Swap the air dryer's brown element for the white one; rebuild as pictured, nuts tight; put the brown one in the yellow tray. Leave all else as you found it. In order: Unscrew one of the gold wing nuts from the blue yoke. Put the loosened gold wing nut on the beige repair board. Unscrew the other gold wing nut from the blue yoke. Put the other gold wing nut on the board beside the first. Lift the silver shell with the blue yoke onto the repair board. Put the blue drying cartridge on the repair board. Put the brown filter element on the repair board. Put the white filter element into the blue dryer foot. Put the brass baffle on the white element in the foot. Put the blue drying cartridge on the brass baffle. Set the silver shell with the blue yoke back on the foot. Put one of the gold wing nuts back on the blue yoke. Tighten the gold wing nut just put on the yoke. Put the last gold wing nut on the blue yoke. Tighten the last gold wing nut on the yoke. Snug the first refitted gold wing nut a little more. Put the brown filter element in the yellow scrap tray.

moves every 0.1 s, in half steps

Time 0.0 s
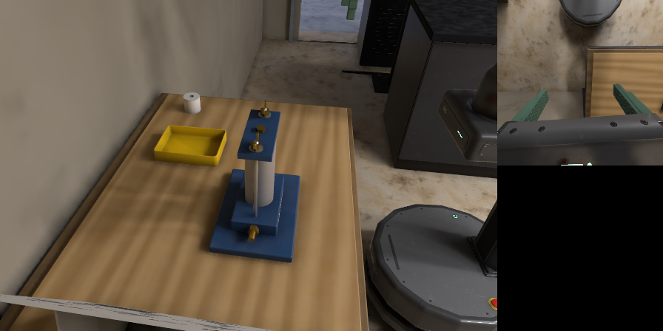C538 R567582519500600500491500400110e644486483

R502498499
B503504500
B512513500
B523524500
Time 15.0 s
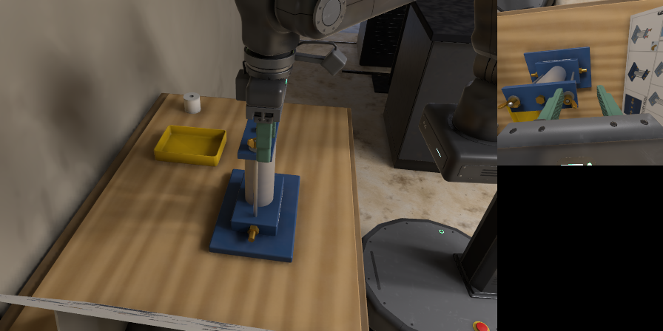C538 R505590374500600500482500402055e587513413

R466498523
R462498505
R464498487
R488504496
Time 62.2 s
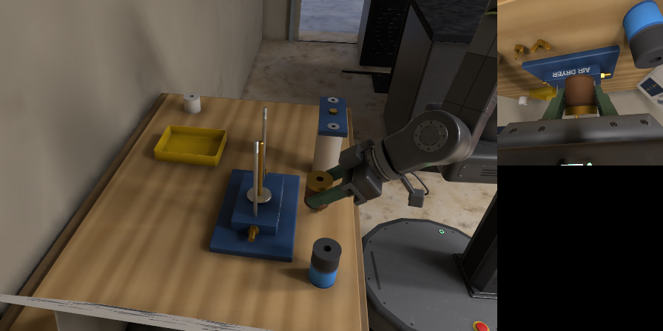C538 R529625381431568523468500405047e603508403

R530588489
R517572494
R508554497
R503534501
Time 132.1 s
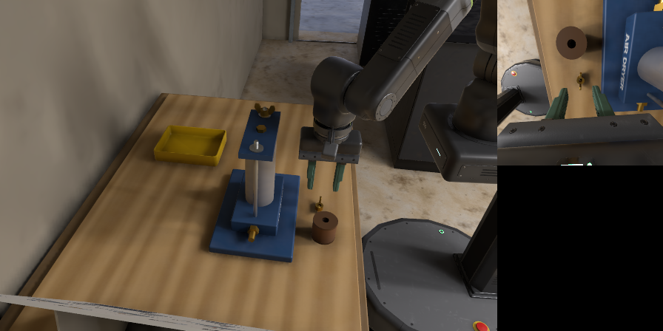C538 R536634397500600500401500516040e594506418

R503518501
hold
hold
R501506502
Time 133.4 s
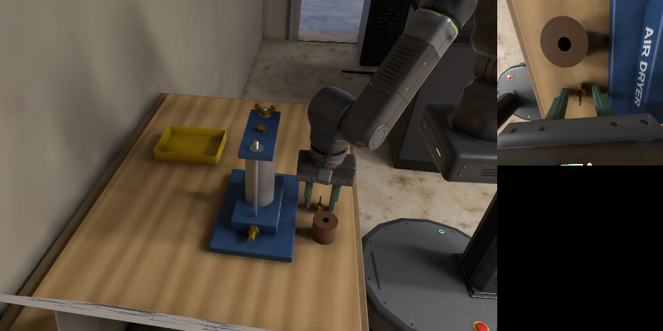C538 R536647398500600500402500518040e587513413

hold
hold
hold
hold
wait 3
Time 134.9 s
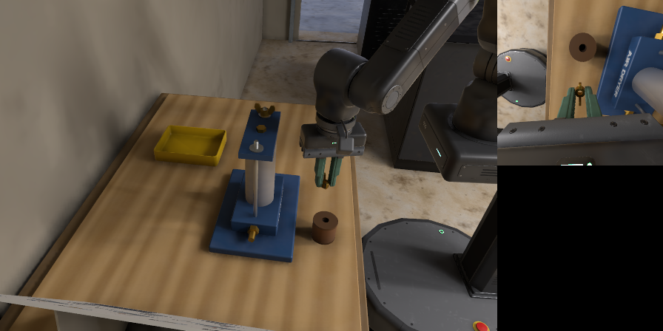C538 R537628395500600500401500490016e598503419

R500450487500462500500
R500452487500462500500
R497450486500464500500
R495452485500464500500
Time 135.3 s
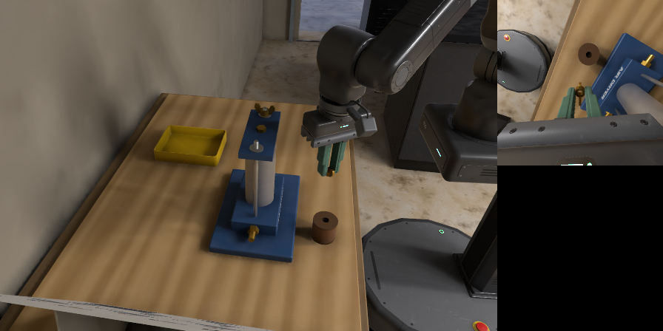C538 R536617392500600500407500462016e602499421

R492452484500462500500
R492454484500462500500
R488454483500464500500
R486456484500464500500
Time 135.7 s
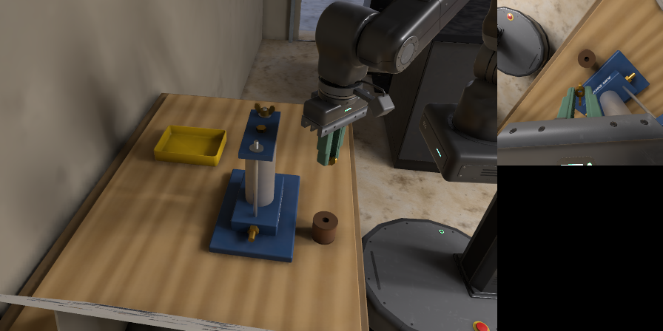C538 R534608388500600500420500440016e604498422

R481456483500462500500
R479458484500462500500
R476460485500464500500
R471464485500464500500
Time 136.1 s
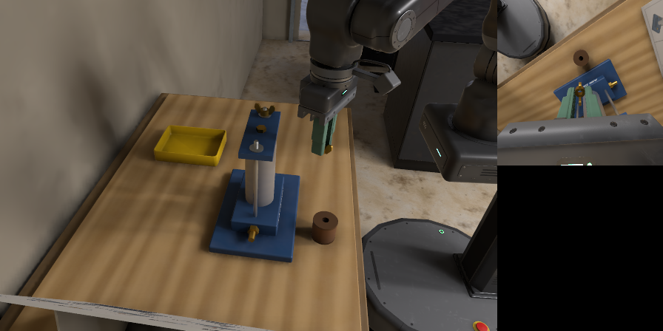C538 R529598384500600500442500418016e604499421

R467466486500464500500
R464468487500462500500
R461472491498462501500
R458476494500464500500
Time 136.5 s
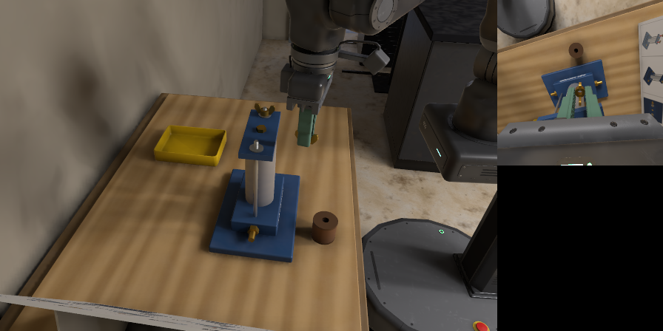C538 R521592381500600500468500405016e599502419

R456480495500464500500
R454486495500464500500
R447492500500466500500
R440498504500468500500
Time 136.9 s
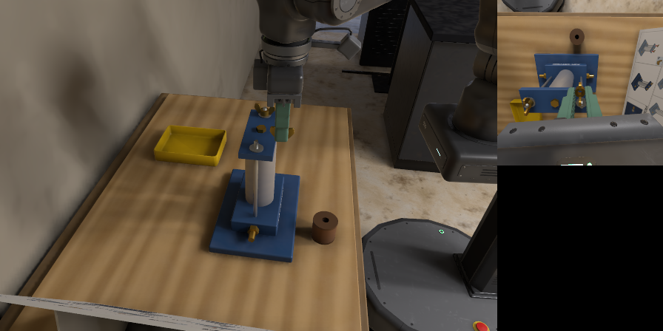C538 R511589380501600500491500400016e591508417

R449502505498478501500
R466504506
R485502505501498502500
hold
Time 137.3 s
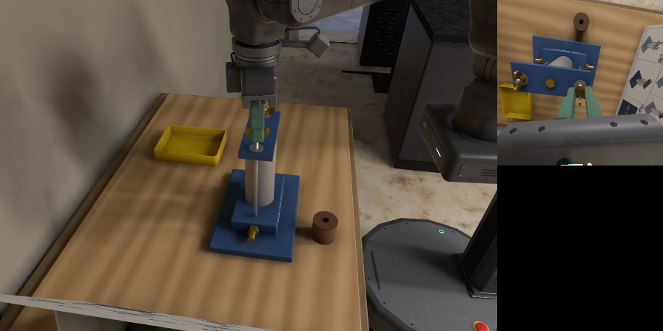C538 R501590381501600500504500400016e585513416

hold
hold
R501498502
R501500502
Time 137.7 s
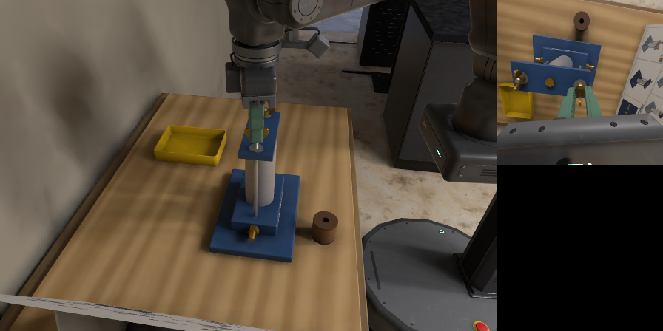C538 R501590381500600500504500400016e585513416

R501504502
R503508501
R503508501
R503506501
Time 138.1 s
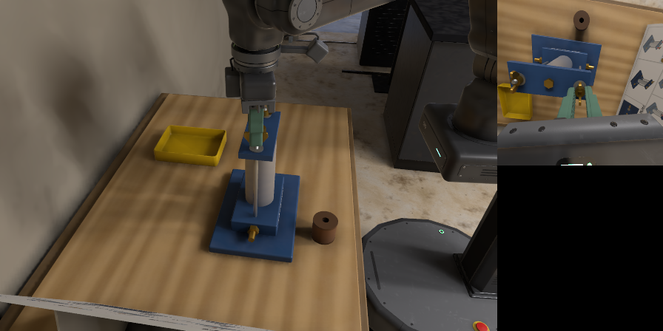C538 R501591381500600500504500400016e585514415

R503506501
R503508503
R503506503
R501502502
hold
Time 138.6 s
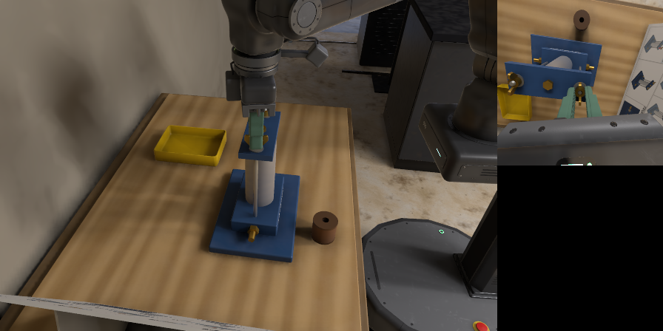C538 R501593381500600500504500400016e585514415

hold
R501502502498538501500
R501502502498578501500
R501502502500592500500
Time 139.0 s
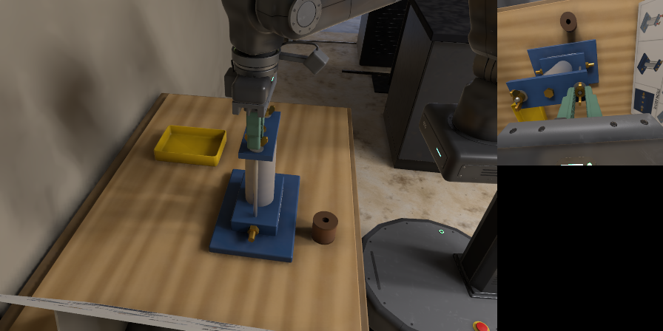C538 R501593381500600500477500403016e585514415

R501502502500592500500
R500502500501594502500
R500502500501588502540
R500502500498556501500
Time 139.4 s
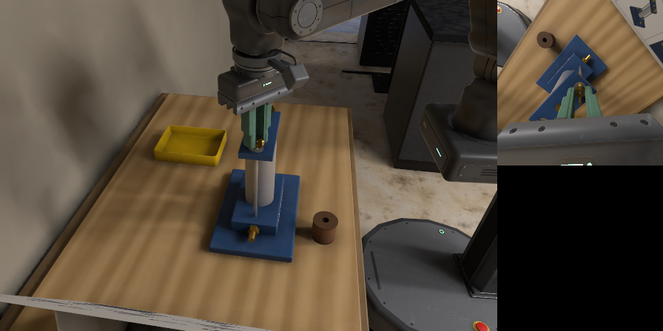C538 R501593381500600500421500439016e585514415

hold
hold
hold
hold
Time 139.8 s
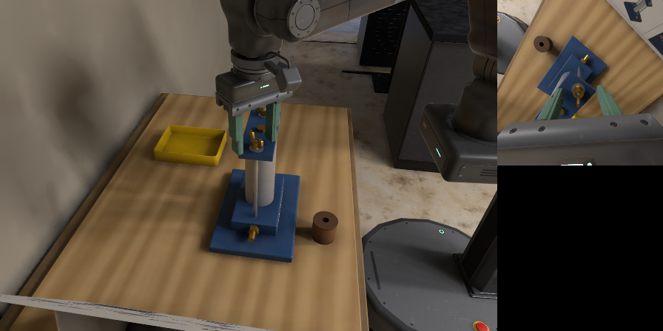C538 R501594381500600500416500446056e584514415

R503494501
R492486494
R484478484
R497484473501494502500
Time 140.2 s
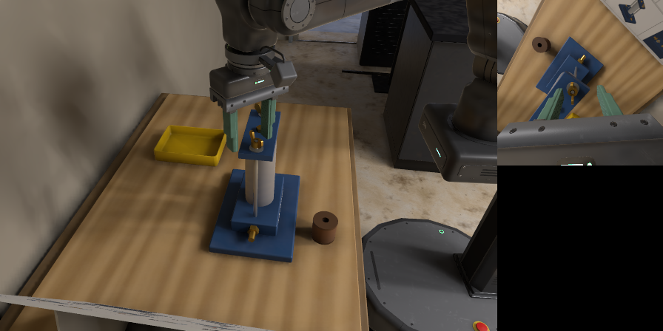C538 R498591378500600499416500445056e583516414

R513494464501486502500
R505496460500482500500
R483498464500482500500
R468500482500484500500
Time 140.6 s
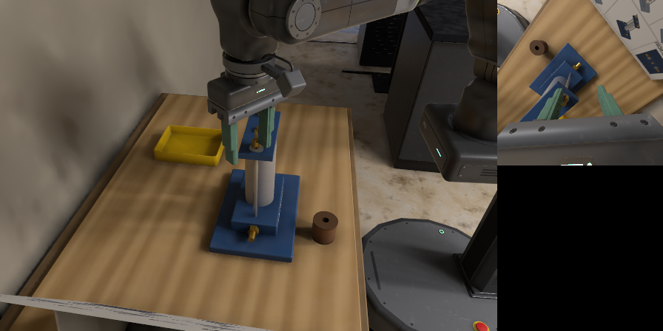C538 R498591371500600500423500436056e582520409

R462500501498484501500
R466500518498482501500
R475498530500482500500
R490498538500482500500
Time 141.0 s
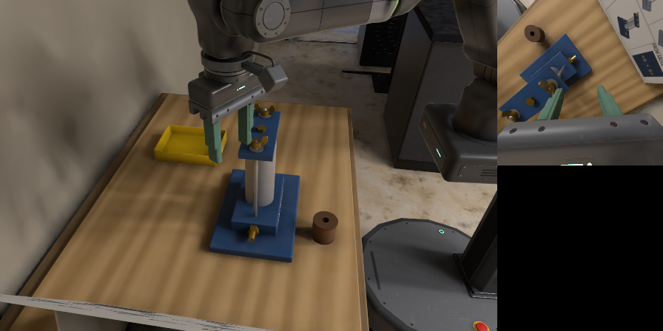C538 R490591374500600500433500426056e576526409

R508498542500482500500
R529496534500482500500
R543496521501484502500
R547496502501484502500
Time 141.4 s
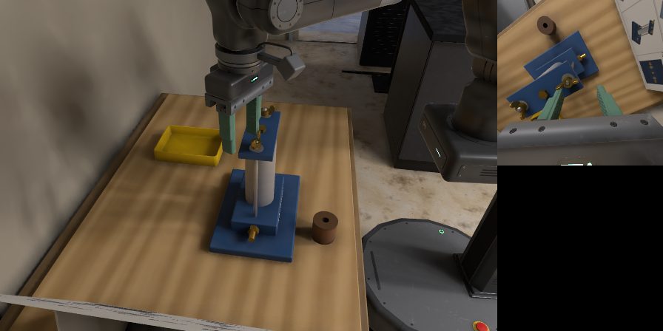C538 R496591379499600499443499418055e581518414

R545498484500482500500
R540498469501482497500
R531500461501482497500
R508498457500484500500
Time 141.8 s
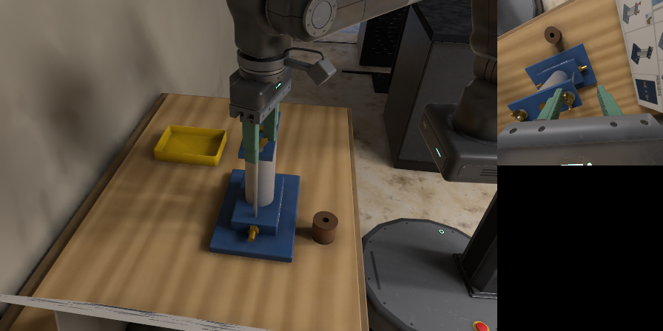C538 R503591372500600500455500411056e586515412

R487498462500484500500
R473500478500482500500
R464500496498482501500
R463498515498484501500
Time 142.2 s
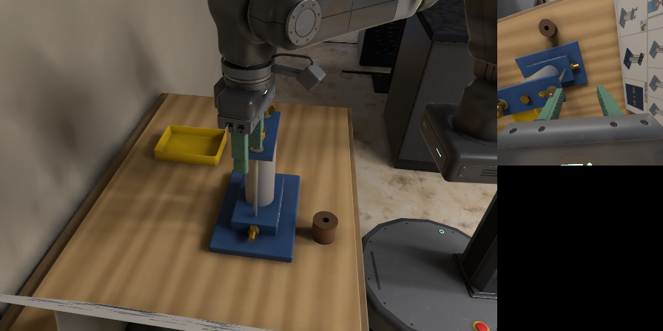C538 R497591369500600500467500406056e581522408

R468498524498484501500
R485498535500482500500
R505498543500482500500
R526496537501482502500
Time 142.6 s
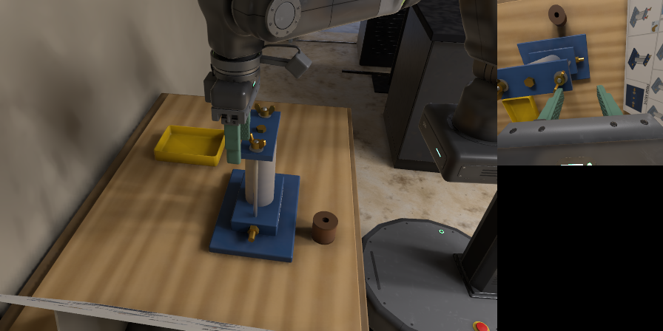C538 R495591375500600499479499402055e579522411

R544496527501482502500
R553498511500482500500
R552498498502484499500
R544498480502484499500
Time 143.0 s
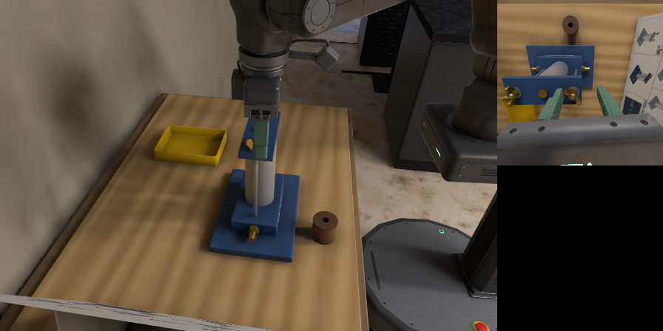C538 R504591377500600500492500400056e587513414

R530498464500484500500
R507498459499484498500
R490498461499482498500
R476500475500482500500
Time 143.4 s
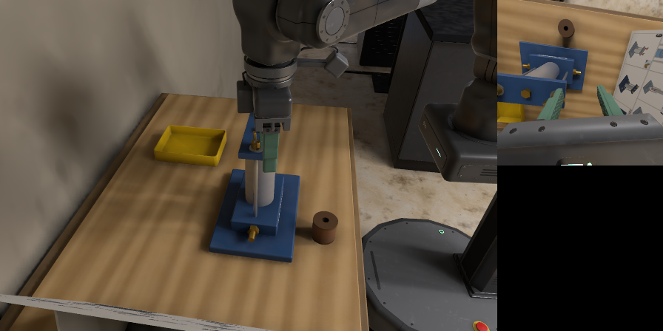C538 R505591368501600500505500400056e587515410

R468498492498482501500
R463498509498482501500
R465498521498482501500
R483500536500484500500
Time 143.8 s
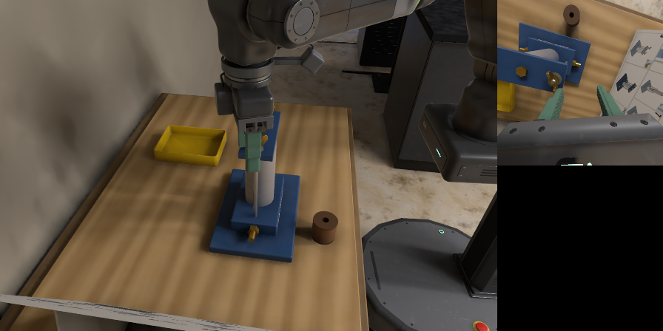C538 R497592370501600499518499402055e581521409

R502498546501484502500
R524498543501482502500
R541498532500482500500
R550498521500484500500
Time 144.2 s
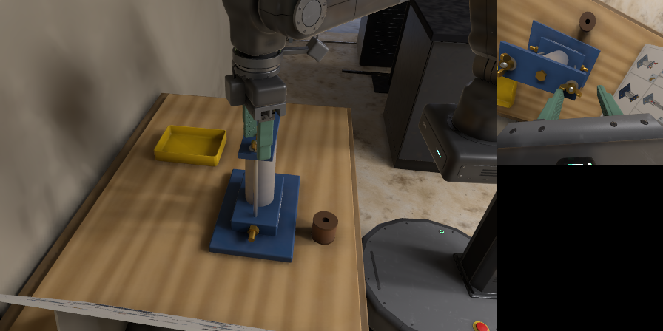C538 R503592378500600499531499405056e585514414

R552498509500484500500
R545498488500482500500
R534498469502482499500
R510498462502484499500
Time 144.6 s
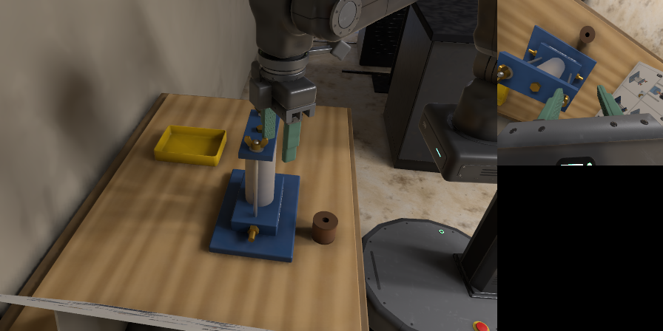C538 R510592374500600500543500410056e591509414

R491498463500484500500
R475498473498482501500
R471500483498482501500
R466500499498482501500
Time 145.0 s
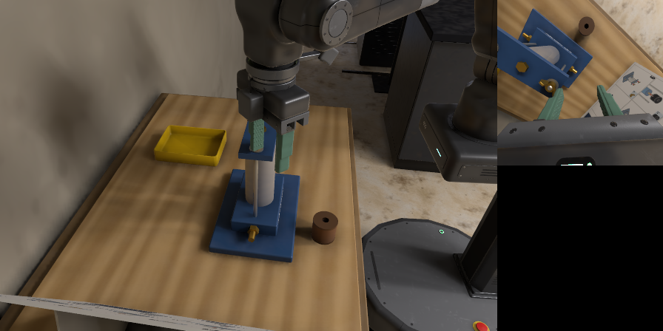C538 R505592369500600500554500416056e587515410

R467498520500482500500
R480498539500484500500
R498498547500482500500
R517498547500482500500
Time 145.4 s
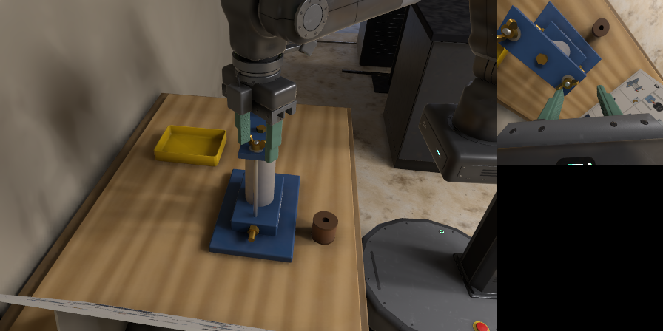C538 R502592376501600500565499424055e584516412

R530496538501484502500
R541496526501484502500
R540498516500484500500
R496508508500490500500
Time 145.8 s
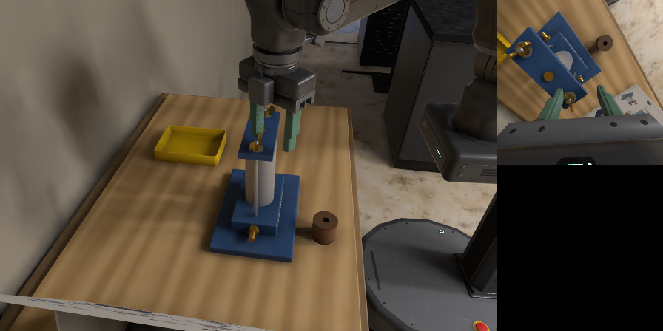C538 R508592381500600500574500432056e590509417

R453516504
R456514503
R486504503
R503496503500500500500
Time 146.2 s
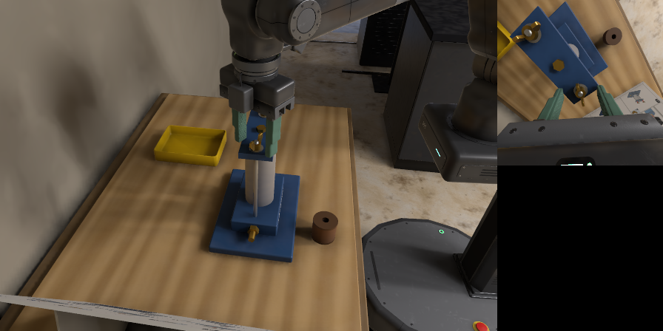C538 R501595381500600500574500433056e585514415

R503496503500500500460
R501498502500500500460
R503498501500500500460
hold
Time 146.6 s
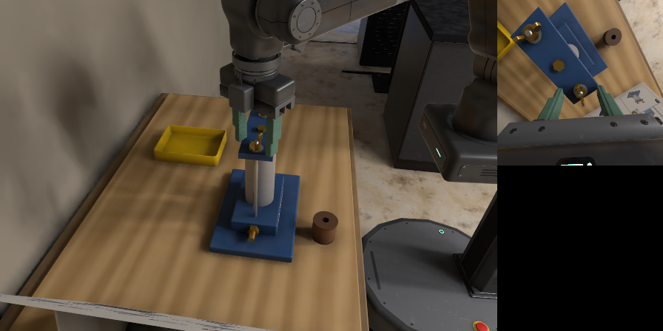C538 R501595381501600500574500433050e585514415

hold
R501498502500500500461
hold
hold
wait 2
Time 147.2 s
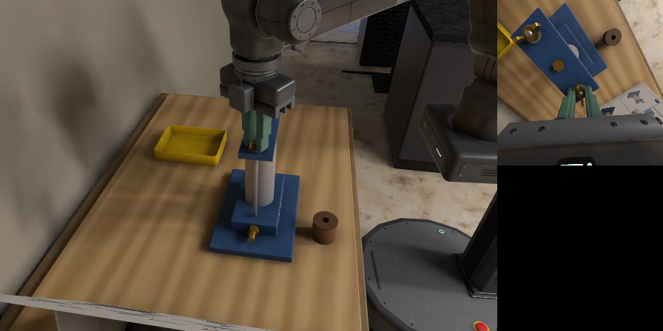C538 R501594381501600500574500433015e584514415

R503498501498544501500
R501498502498590501500
R503498501500606500500
R503498501500606500500
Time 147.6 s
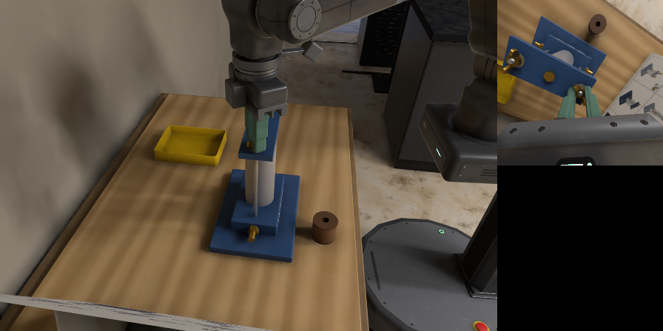C538 R501595381500600500530499405015e585514415

R503498501500606500500
R503498501500606500500
R503498501500608500500
R503498501501604502500
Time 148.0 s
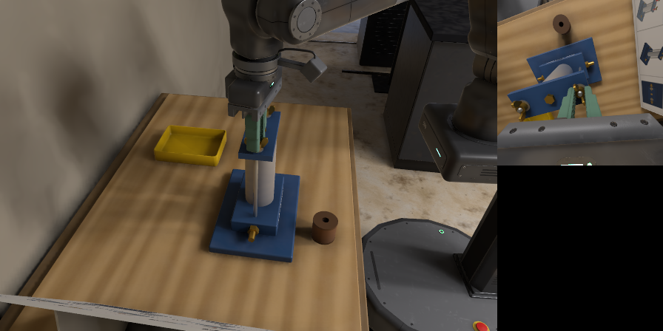C538 R501595381500600500453500412015e585514415

R503498501501582502500
R503498501498558501500
R503498501498548501500
R501498502500548500500
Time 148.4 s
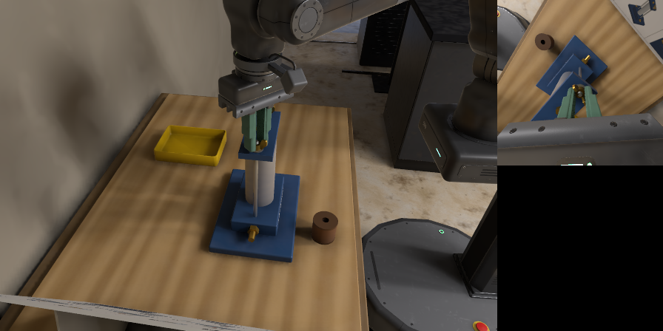C538 R501595381500600500419500441015e585513415

R501498502500548500500
R501498502498548501500
R501498502498548501500
R501498502500546500500
